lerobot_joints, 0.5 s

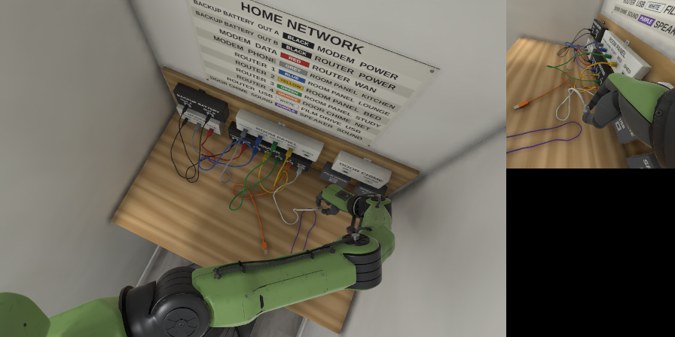R joints -59 77 57 54 73, 188 -585 974, -4 25 -97, 97 25 2, 3, tips 17 34 124, 16 60 125, 7 45 63, -10 43 55. Torso joints 890. Base. Camera 60 -302 2063, 29 -11 -95, -37 -93 -1
{"j1.pos": -59.2, "j2.pos": 77.0, "j3.pos": 57.4, "j4.pos": 53.5, "j5.pos": 73.3, "grip.pos": 4, "thumb_x.pos": 16.6, "thumb_y.pos": 34.0, "thumb_z.pos": 123.9, "index_x.pos": 15.6, "index_y.pos": 59.7, "index_z.pos": 125.5, "middle_x.pos": 7.0, "middle_y.pos": 45.1, "middle_z.pos": 62.5, "ring_x.pos": -9.9, "ring_y.pos": 43.1, "ring_z.pos": 55.1, "t1.pos": 889.8, "forward.pos": 0.0, "left.pos": 0.0, "turn_left.pos": 0.0}

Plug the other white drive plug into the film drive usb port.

{"j1.pos": -59.2, "j2.pos": 77.1, "j3.pos": 57.0, "j4.pos": 54.2, "j5.pos": 73.2, "grip.pos": 0, "thumb_x.pos": 16.9, "thumb_y.pos": 46.0, "thumb_z.pos": 119.9, "index_x.pos": 17.4, "index_y.pos": 47.1, "index_z.pos": 121.3, "middle_x.pos": 6.9, "middle_y.pos": 45.2, "middle_z.pos": 62.4, "ring_x.pos": -9.9, "ring_y.pos": 43.2, "ring_z.pos": 55.0, "t1.pos": 831.9, "forward.pos": 0.4, "left.pos": 0.0, "turn_left.pos": 0.0}
